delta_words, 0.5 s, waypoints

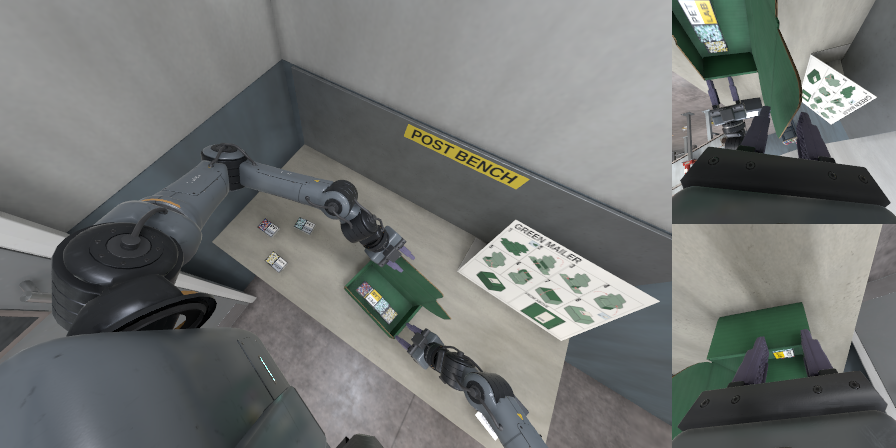R 237 853 -36, -35 86 37, -72 0 -69, 46. L 196 636 162, 68 70 -24, 66 -43 62, 38. Base. Camera 942, 0 92 40, 100 0 0

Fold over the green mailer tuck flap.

R left 2 down 6 near 3 tipnear 1 open 1 L left 10 down 18 near 9 tipaway 6 tipright 6 close 12 B500500500
